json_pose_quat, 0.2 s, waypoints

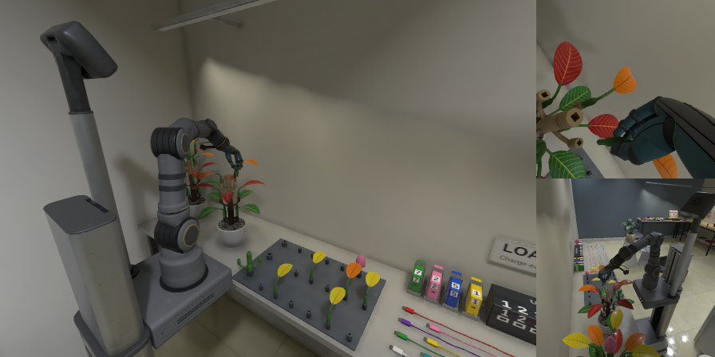R 463 149 387, 1 -29 -96, 100 3 0, 5, tips 12 30 105, 20 48 105, 5 48 105. Base. Camera -283 -624 715, 74 59 -34, 62 -78 -2
{"arm": {"position": [0.463, 0.149, 0.387], "rotation": [0.107, 0.690, 0.709, -0.102], "gripper": 0.005, "thumb": [0.012, 0.030, 0.105], "index": [0.020, 0.048, 0.105], "middle": [0.005, 0.048, 0.105]}, "base": [0.000, 0.000, 0.000]}

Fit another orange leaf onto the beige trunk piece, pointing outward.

{"arm": {"position": [0.457, 0.159, 0.381], "rotation": [0.104, 0.699, 0.700, -0.105], "gripper": 0.000, "thumb": [0.012, 0.036, 0.103], "index": [0.019, 0.046, 0.105], "middle": [0.005, 0.044, 0.104]}}
